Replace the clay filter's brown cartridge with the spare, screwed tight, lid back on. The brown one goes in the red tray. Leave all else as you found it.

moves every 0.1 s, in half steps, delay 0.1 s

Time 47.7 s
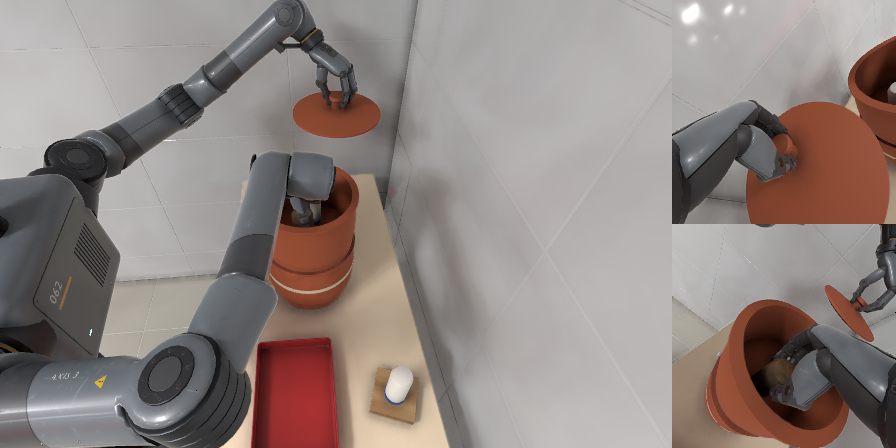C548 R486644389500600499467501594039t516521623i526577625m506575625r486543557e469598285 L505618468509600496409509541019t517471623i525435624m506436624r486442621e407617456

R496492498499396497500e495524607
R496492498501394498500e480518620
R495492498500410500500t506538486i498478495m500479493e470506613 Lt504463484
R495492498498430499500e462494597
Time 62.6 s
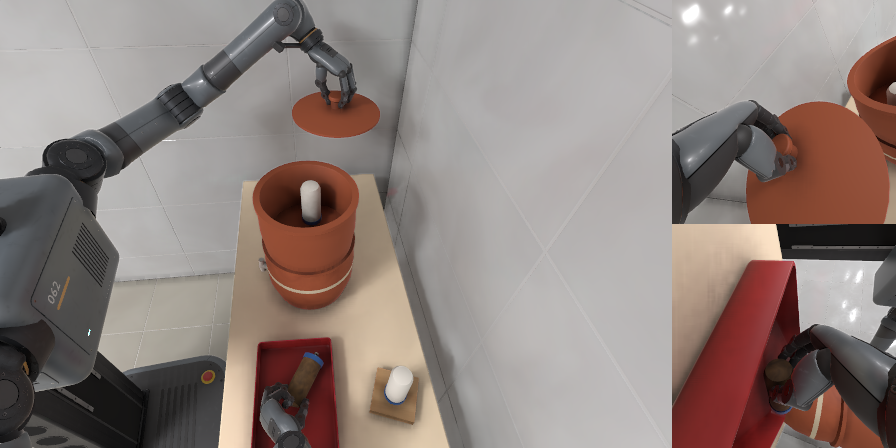C548 R480717317534559573409500542039t516520623i526577625m506574624r486542556e431641223 L504618468509600496409510541019t517471623i525435625m506436624r486442621e407617456

Rt500499500i500501500m500501500
Rt500499500i500502500m500502500
Rt501499500i500502500m500502500
Rt501498500i500503500m500502500
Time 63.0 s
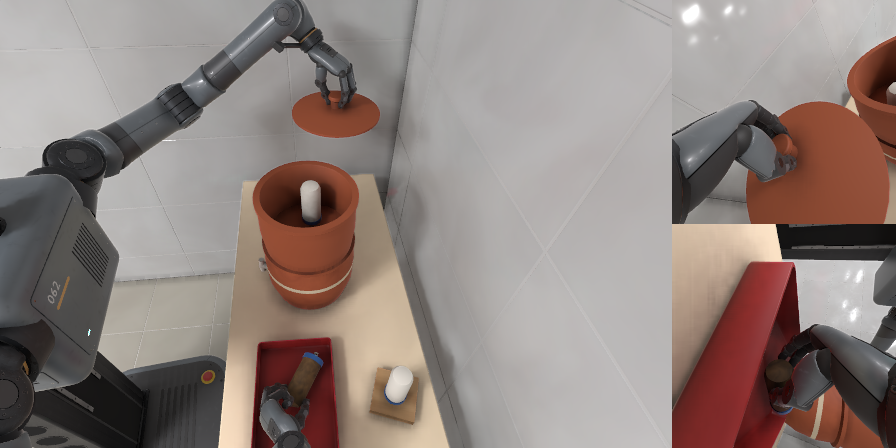C548 R480718317534560572409500542044t515518623i526579625m506576624r486542556e431641223 L504618468509600496409510541019t517471623i525435625m506436624r486442621e407617456

Rt502490499i501507499m500509500r500499504
R500500500t502491500m500511501r500498506
Rt501494500i500503500m500510501r500497507
Rt500499500i500499500m500502500r500499506
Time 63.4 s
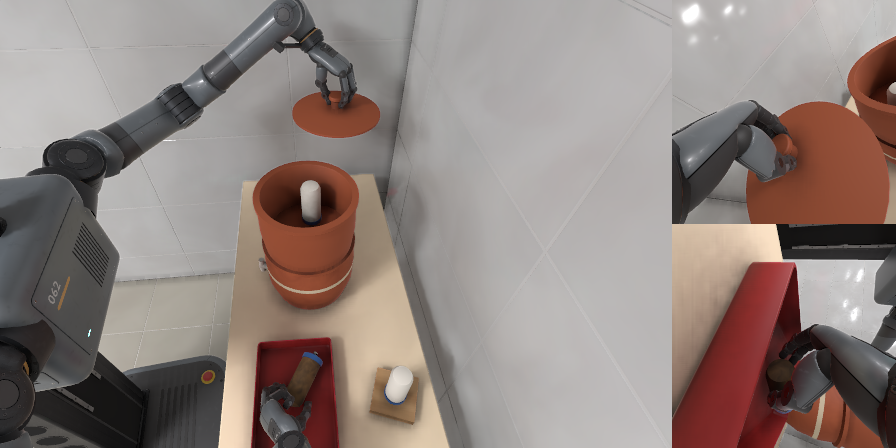C548 R480718317534561572409500543059t517509623i527585625m506586624r487541561e431641223 L504618468509600496409510541019t517471623i525435625m506436624r486442621e407617456

R497490497t500501500m500496500r500500504
R493476490i500498500r500501503
R494460484r500500502
R495448481t500501500
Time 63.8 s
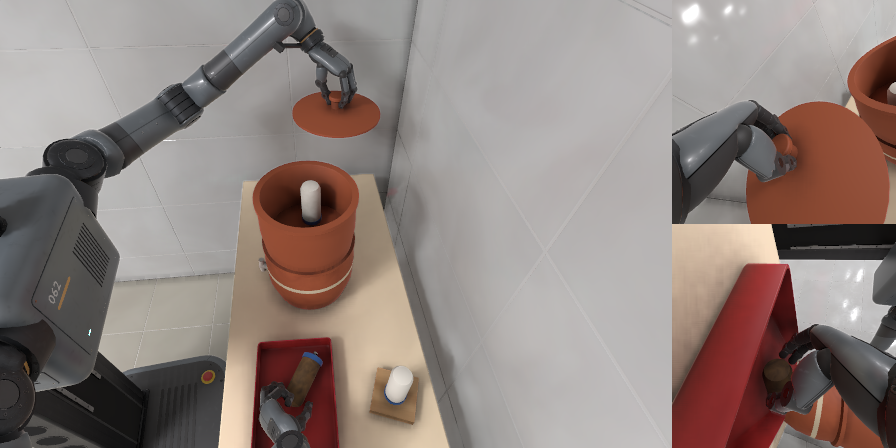C548 R480715315534561572410500543057t517510623i527583625m506584625r487540566e430637221 L505618468509600496409509541019t517471623i525435625m506436624r486442621e407617456

R505440485496504505500e488468484
R518436495490514513500e496468489
R532434501485522520500
R543432506484524521500
